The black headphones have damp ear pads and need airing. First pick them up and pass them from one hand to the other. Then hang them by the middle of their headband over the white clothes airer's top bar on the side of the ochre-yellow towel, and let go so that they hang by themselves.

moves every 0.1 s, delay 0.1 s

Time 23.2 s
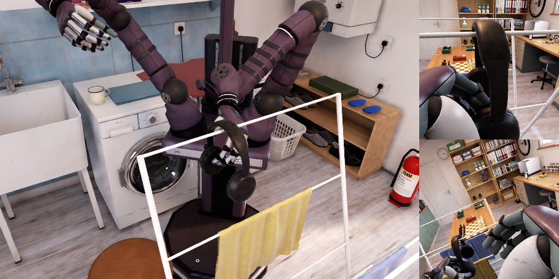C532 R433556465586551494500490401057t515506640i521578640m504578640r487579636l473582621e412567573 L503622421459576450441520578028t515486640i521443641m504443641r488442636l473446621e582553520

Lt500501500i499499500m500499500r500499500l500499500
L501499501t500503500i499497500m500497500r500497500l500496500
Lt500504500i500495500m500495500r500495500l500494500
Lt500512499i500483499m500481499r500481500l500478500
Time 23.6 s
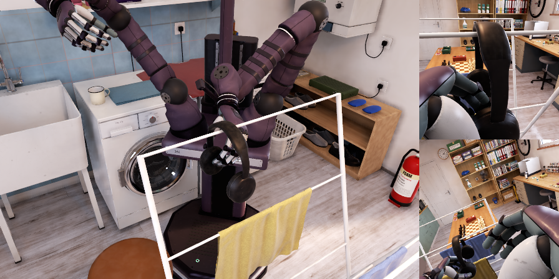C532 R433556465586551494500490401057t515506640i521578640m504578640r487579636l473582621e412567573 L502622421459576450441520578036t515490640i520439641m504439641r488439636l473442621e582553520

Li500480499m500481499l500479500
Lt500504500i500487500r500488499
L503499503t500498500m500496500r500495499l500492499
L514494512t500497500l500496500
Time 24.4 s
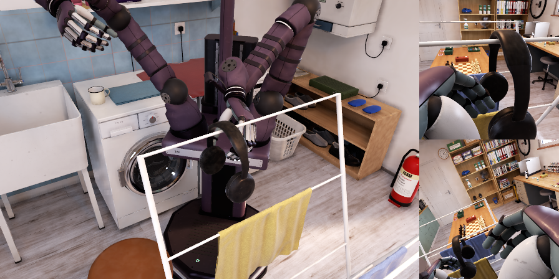C532 R433556465586551495500490401057t515506640i521578640m504578640r487579636l473582621e412567573 L510616430459576449441520578060t515496639i521420641m504420640r487420636l473417621e579551544

L503449553
L492446552
L485446550
L481451545
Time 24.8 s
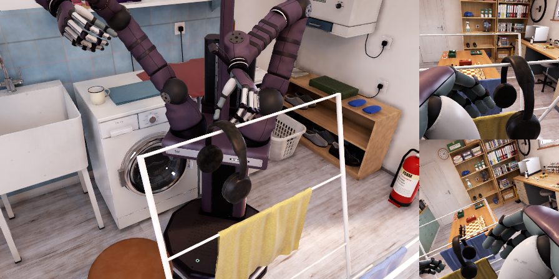C532 R433556465586551495500490401057t515506640i521578640m504578640r487579636l473582621e412567573 L509600446459575449441521578060t515496639i521420641m504420640r487420636l473417621e581556564

L481458538
L486471525
hold
L498494505501500500500
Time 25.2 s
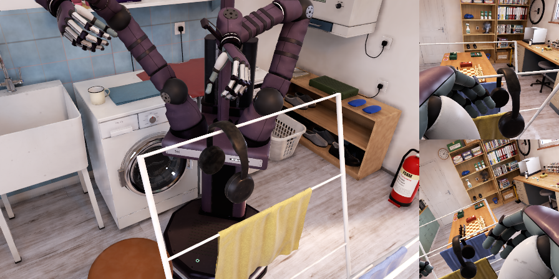C532 R433556465586551494500490401057t515506640i521578640m504578640r487579636l473582621e412567573 L505589456459576449441521578060t515496639i521420641m504420640r487420636l473418621e584558566

hold
hold
hold
hold
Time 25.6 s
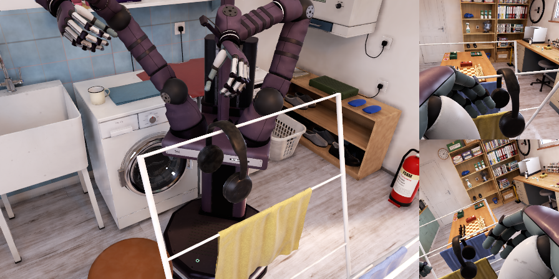C532 R433556465586551494500490401057t515506640i521578640m504578640r487579636l473582621e412567573 L504589456459576450441520578060t515496639i521420641m504420640r487420636l473418621e584558566

hold
hold
hold
hold
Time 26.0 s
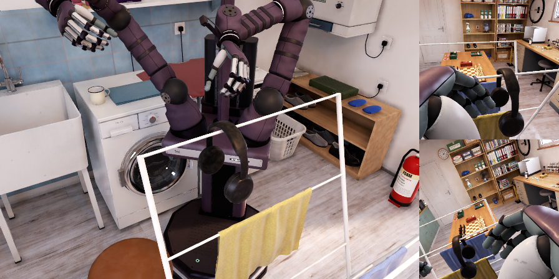C532 R433556465586551494500490401057t515506640i521578640m504578640r487579636l473582621e412567573 L504589456459576450441520578060t515496639i521420641m504420640r487420636l473418621e584558566

hold
hold
hold
hold
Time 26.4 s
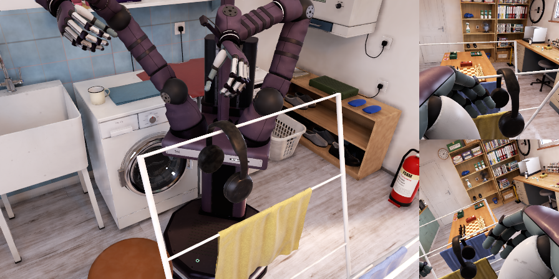C532 R433556465586551494500490401057t515506640i521578640m504578640r487579636l473582621e412567573 L504589456459576450441520578060t515496639i521420641m504420640r487420636l473418621e584558566

hold
hold
hold
hold
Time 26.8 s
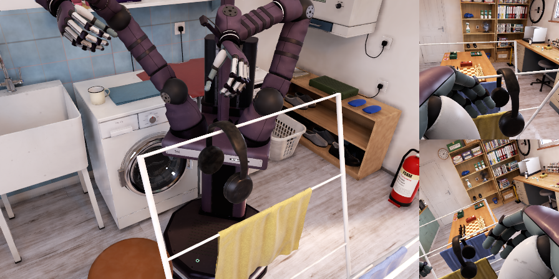C532 R433556465586551494500490401057t515506640i521578640m504578640r487579636l473582621e412567573 L504589456459576450441520578060t515496639i521420641m504420640r487420636l473418621e584558566

hold
hold
hold
hold
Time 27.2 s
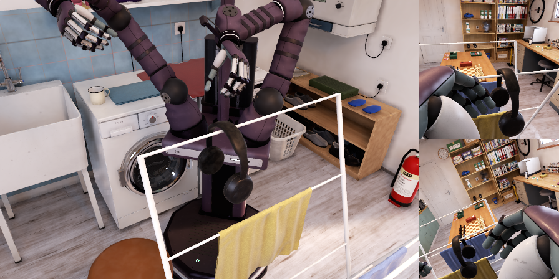C532 R433556465586551494500490401057t515506640i521578640m504578640r487579636l473582621e412567573 L504589456459576450441520578060t515496639i521420641m504420640r487420636l473418621e584558566

done
